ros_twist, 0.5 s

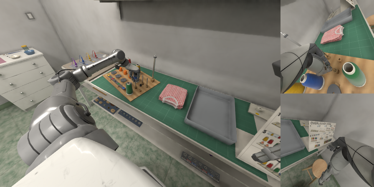R 349 -161 323, 0 0 -100, 54 -84 0, 104, tips 9 -10 133, 25 112 135, 7 113 135, -11 113 131. L 581 474 93, 3 -3 -100, -63 77 -4, 0, tips 17 -41 135, 18 -60 136, 7 -47 72, -11 -44 63. Base. Camera 118 53 553, 56 45 -70, 62 -78 0

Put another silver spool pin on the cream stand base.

right_twist: {linear: {x: 0.000, y: 0.000, z: 0.000}, angular: {x: 0.00, y: 0.00, z: 0.00}}
right_gripper: {position: 0.104}
right_thumb: {thumb_x: 0.000, thumb_y: 0.000, thumb_z: 0.000}
right_index: {index_x: 0.000, index_y: 0.000, index_z: 0.000}
right_middle: {middle_x: 0.000, middle_y: 0.000, middle_z: 0.000}
right_ring: {ring_x: 0.000, ring_y: 0.000, ring_z: 0.000}
left_twist: {linear: {x: 0.001, y: 0.001, z: 0.017}, angular: {x: 0.00, y: 0.00, z: 0.00}}
left_gripper: {position: 0.000}
left_thumb: {thumb_x: 0.000, thumb_y: 0.000, thumb_z: 0.000}
left_index: {index_x: 0.000, index_y: 0.000, index_z: 0.000}
left_middle: {middle_x: 0.000, middle_y: -0.001, middle_z: -0.006}
left_ring: {ring_x: 0.000, ring_y: -0.002, ring_z: -0.004}
cmd_vel: {linear: {x: 0.000, y: 0.000}, angular: {z: 0.000}}
